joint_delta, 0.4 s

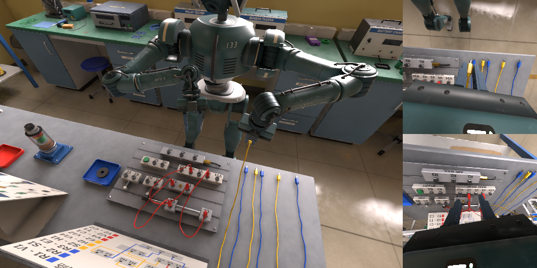R joints 75 26 -79 132 55 -98 79, 369 -22 170, 45 16 -88, -34 94 0, 40. L joints 103 51 -102 112 110 -91 49, 376 205 179, -24 -3 -97, 16 99 -7, 13. Torso joints 385. Base. Camera 860 143 710, -65 -17 -74, -27 96 1

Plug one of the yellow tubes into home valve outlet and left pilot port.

R499500499500498500501500 L584596559629456516519487 T501 B500500500
